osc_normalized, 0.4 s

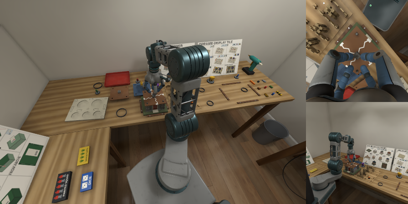R 513 -140 151, 0 0 -100, 31 95 0, 36, tips 0 -28 157, 27 0 157, 0 27 158, -27 0 157. Base. Camera 9 128 706, 57 -30 -76, -46 -89 0

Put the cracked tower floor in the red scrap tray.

[-0.004, -0.003, -0.212, 0.000, 0.001, 0.014, 0.70, 0.000, 0.037, 0.000, -0.044, 0.000, 0.000, 0.000, -0.044, 0.001, 0.033, 0.000, 0.000, 0.000, 0.000, 0.000]
